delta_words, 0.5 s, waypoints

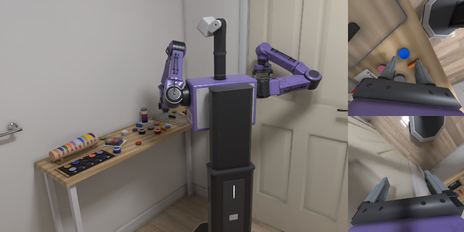R 530 478 1909, 0 100 0, -98 0 -19, 94. L -85 694 1924, -1 100 -1, 5 -1 -100, 48. Base. Camera 756, -2 33 94, 100 5 0

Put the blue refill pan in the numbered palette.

R left 1 L right 6 down 43 away 8 tipaway 0 close 1 B500500500
